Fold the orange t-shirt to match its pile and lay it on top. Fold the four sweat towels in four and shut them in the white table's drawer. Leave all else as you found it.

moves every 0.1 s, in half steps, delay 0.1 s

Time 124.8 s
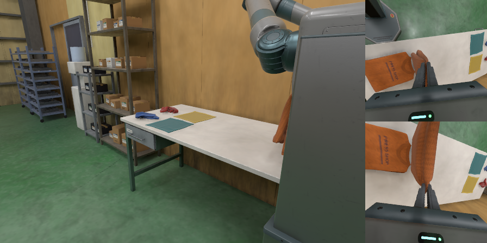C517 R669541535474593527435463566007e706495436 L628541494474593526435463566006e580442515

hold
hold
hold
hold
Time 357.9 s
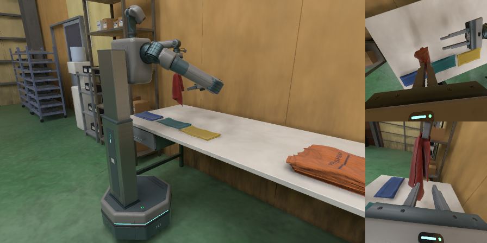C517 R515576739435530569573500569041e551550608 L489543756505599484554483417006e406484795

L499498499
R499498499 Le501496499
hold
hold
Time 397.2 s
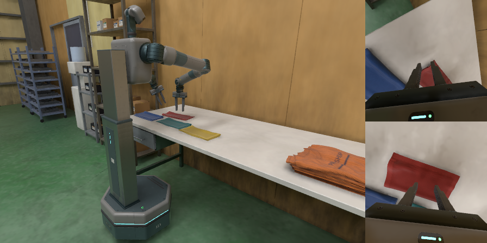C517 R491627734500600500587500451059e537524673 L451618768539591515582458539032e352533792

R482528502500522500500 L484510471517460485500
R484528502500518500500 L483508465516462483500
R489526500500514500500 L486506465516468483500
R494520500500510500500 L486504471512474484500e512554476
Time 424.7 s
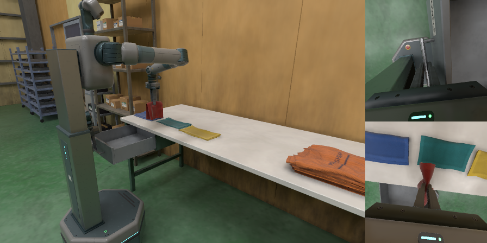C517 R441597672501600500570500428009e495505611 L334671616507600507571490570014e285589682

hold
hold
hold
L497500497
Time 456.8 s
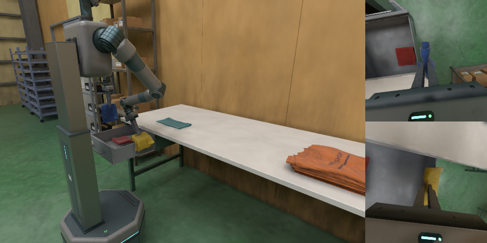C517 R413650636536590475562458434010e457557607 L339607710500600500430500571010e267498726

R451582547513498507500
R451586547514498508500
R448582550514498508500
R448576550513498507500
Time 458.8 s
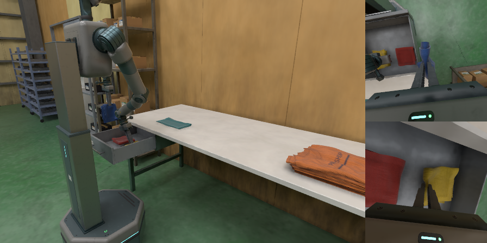C517 R396675654530594486565469431010e427566613 L339607710500600500430500571010e267498726

hold
hold
hold
hold
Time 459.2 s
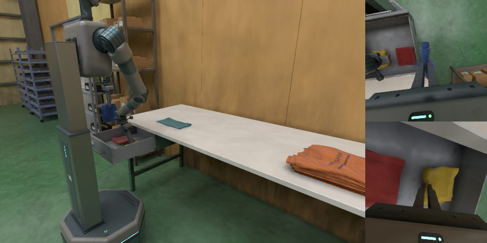C517 R396675654530594486565469431010e427566613 L339607710500600500430500571010e267498726

hold
hold
hold
hold
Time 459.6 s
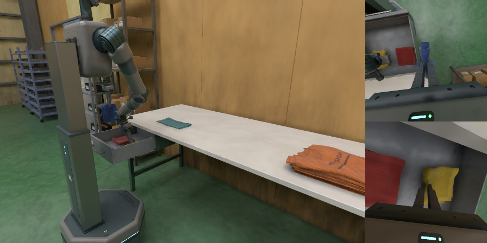C517 R396675654530594486565469431010e427566613 L339607710500600500430500571010e267498726

hold
hold
hold
hold
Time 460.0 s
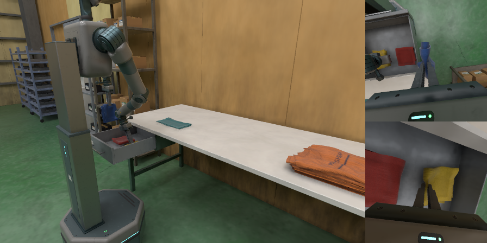C517 R396675654530594486565469431010e427566613 L339607710500600500430500571010e267498726

hold
hold
hold
hold
hold
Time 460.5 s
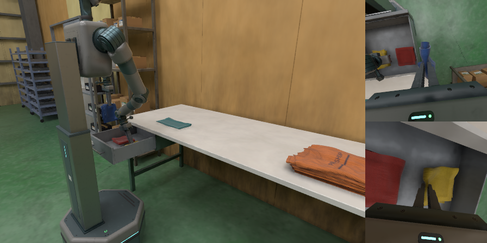C517 R396675654530594486565469431010e427566613 L339607710500600500430500571010e267498726

hold
hold
hold
R496498504501500504500
R489498511503502508500
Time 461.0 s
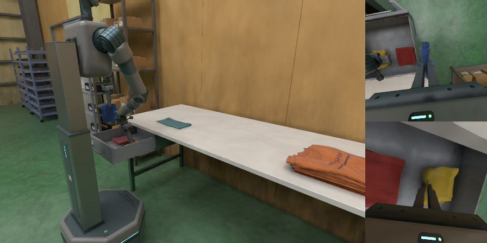C517 R396675654530594486565469431010e427566613 L339607710500600500430500571010e267498726

R485498519503502511500
R482498521504502513500
R483498520504500513500
R486498517506500511500
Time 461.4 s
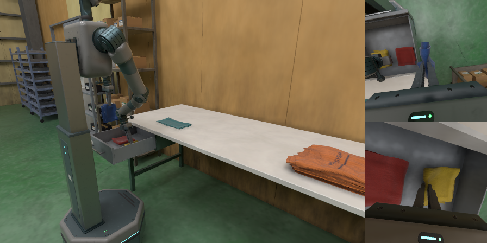C517 R394675656525596487566473430010e428566614 L339607710500600500430500571010e267498726

R490498510
hold
hold
hold
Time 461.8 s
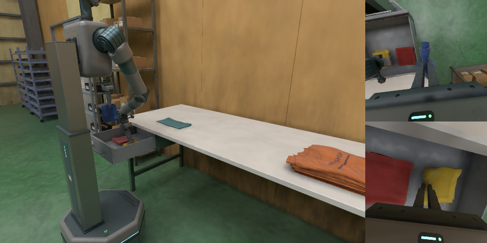C517 R392675659521597489567478429010e429566614 L339607710500600500430500571010e267498726

hold
hold
R501498496
hold
hold
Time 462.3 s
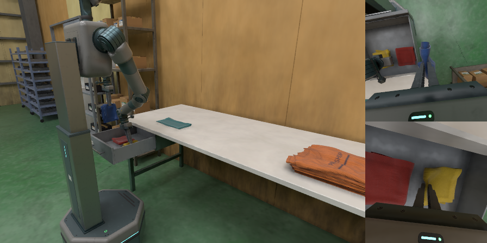C517 R392675659520597489567478429010e429566614 L339607710500600500430500571010e267498726

hold
hold
R501500499500500500518
hold
hold
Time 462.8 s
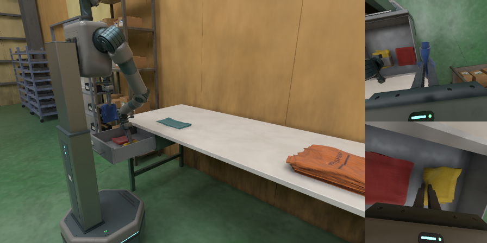C517 R392675659521597489567478429026e429566614 L339607710500600500430500571010e267498726

hold
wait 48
R492470503504500504500
R486442506509500508503
R486412503511500511500
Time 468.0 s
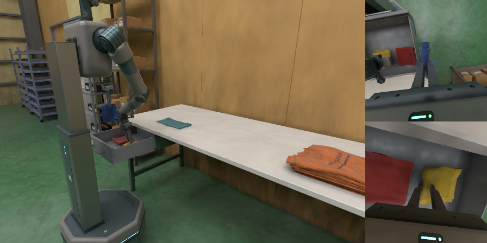C517 R391673659519598490568479429028e429565614 L339607710500600500430500571010e267498726

R494398492510498513500e586470497
R503388480510498510500
R509386470509500508500
R521394459506500508500
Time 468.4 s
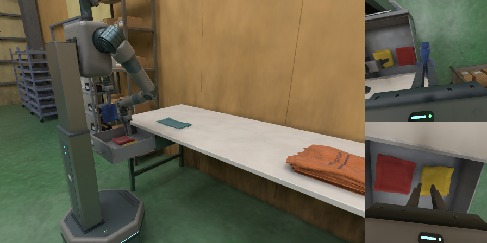C517 R390654658513599498569490429031e447560612 L339607710500600500430500571010e267498726

R535404447504500510500
R549418436502500510500
R560430427502500510503
R567442420499500510500e598468434
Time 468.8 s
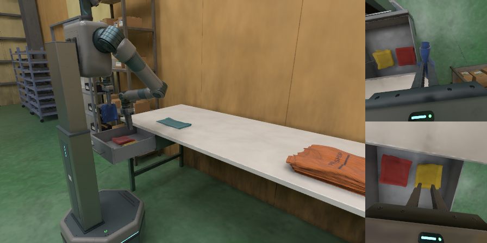C517 R397639648507600500570496428032e464555604 L339607710500600500430500571010e267498726

R571450418499500510500e598464428
R574456418499500510500e592462422
R575462417499500507500e587462417
R577464416e579462413
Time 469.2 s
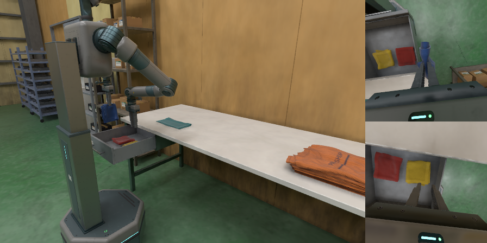C517 R408632637502600501570499429034e476551594 L339607710500600500430500571010e267498726

R578468414e575458411
R581470417499500501500e569454409
R582472418e565452404
R584472420e561448400
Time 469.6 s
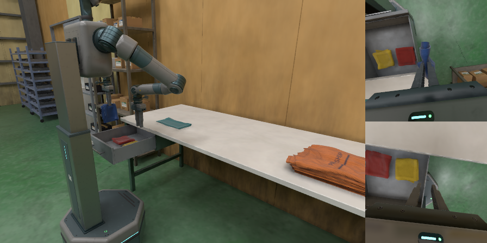C517 R423626621500600500570500429034e492542574 L339607710500600500430500571010e267498726

R585474421e557444399
R587476422e551438396
R589478425e545436393
R592480428e540432391
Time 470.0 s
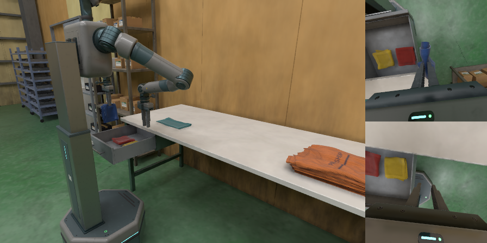C517 R436622610500600500570500429034e499535561 L339607710500600500430500571010e267498726

R592482428e532432389
R594482429e524430389
R595486431e517430391
R597488432e510432395
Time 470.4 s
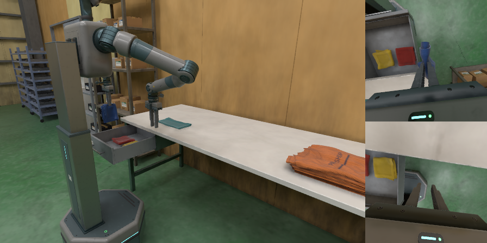C517 R454619597500600500570500429034e506520537 L339607710500600500430500571010e267498726

R595492436e503438402
R584494442e497448417
R570494454e495458436
R543496470
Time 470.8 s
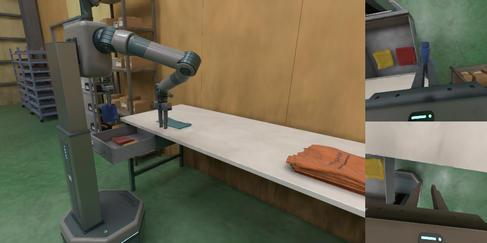C517 R469618587500600500570500429034e506511522 L339607710500600500430500571010e267498726

hold
hold
hold
hold
hold
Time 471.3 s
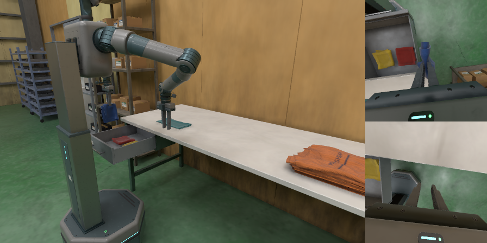C517 R472618585500600500570500429034e506509519 L339607710500600500430500571010e267498726

hold
L496498496
L486500486501500501500
L471504475
L457510461503500503500
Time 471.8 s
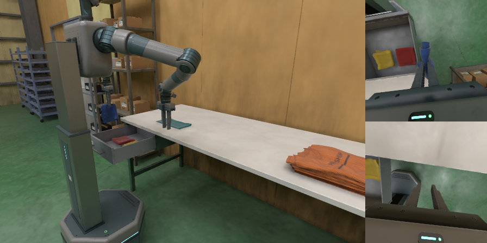C517 R472618585500600500570500429034e506509519 L338607709500600500430500571010e266498726

L448514453503500503500
L444518448504500504500
L444522448504500504500
L447526448506500506500
